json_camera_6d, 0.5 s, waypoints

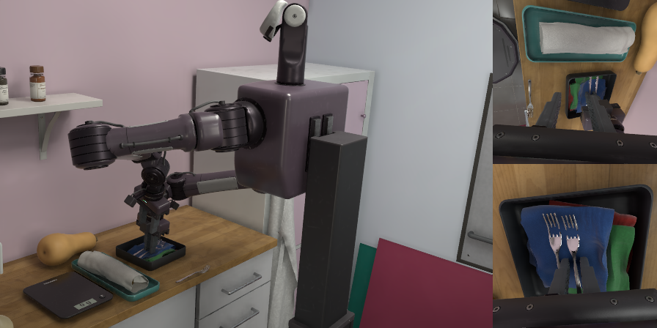R -327 286 1830, -17 92 35, 79 34 -51, 15. L -294 181 1613, -21 78 59, -72 -53 45, 40. Base. Camera 1708, 6 -96 -27
{"right": {"position": [-0.327, 0.286, 1.830], "rotation": [0.594, -0.190, 0.782, 0.786, 0.343, -0.514], "gripper": 0.015}, "left": {"position": [-0.294, 0.181, 1.613], "rotation": [-0.664, 0.330, -0.671, -0.718, -0.533, 0.448], "gripper": 0.040}, "base": [0.000, 0.000, 0.000]}

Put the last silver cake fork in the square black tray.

{"right": {"position": [-0.320, 0.250, 1.814], "rotation": [0.594, -0.189, 0.782, 0.786, 0.344, -0.514], "gripper": 0.015}, "left": {"position": [-0.294, 0.181, 1.613], "rotation": [-0.664, 0.329, -0.671, -0.717, -0.534, 0.448], "gripper": 0.040}, "base": [0.000, 0.000, 0.000]}
